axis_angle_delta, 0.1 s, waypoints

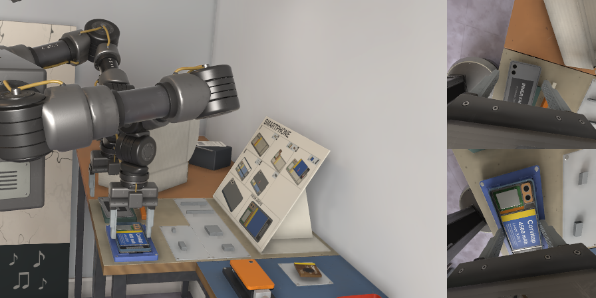R 375 -38 830, 0 0 -100, 97 -25 0, 73. L 423 232 845, 8 23 -97, 98 -19 3, 89. Camera -146 -1227 1366, 52 82 -23, 85 -52 9

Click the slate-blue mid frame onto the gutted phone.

right position: 0.0 0.0 0.0; rotation: 0.09 -0.78 0.62 0.1; gripper: 8.3
left position: 0.0 0.0 0.1
